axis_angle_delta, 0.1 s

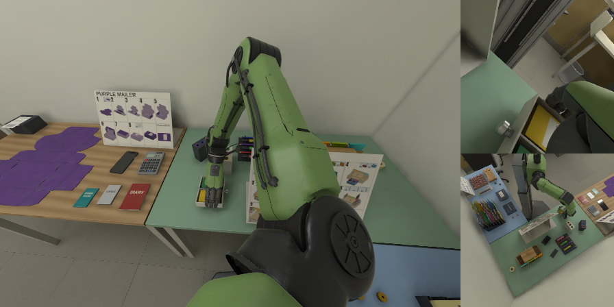R 371 -275 51, 12 7 -99, -62 78 -2, 96, tips 16 -25 117, 21 116 117, 4 115 121, -12 115 117. Base. Head -49 46. Camera 103 -61 621, 46 -52 -72, -75 -66 0

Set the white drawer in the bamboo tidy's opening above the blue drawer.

position: 0.0 0.0 0.1; rotation: 0.06 -1.00 0.07 0.1; thumb: -0.7 0.9 0.3; index: 0.0 -1.5 0.5; middle: 0.0 -1.2 0.2; ring: 0.1 -0.7 0.2
base: 0.0 0.0 0.0
